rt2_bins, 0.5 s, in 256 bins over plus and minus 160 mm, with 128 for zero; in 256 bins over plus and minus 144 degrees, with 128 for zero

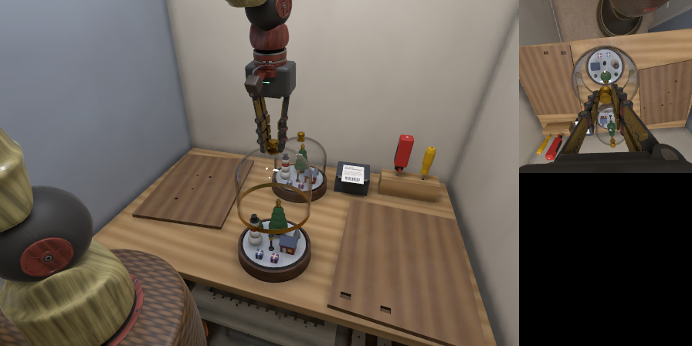R 422 -239 365, 8 -1 -100, 11 99 0, 24. Base. Camera -164 -379 668, 81 24 -54, 27 -96 -3

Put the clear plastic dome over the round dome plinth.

0 127 128 60 128 128 128 227 128 128 128
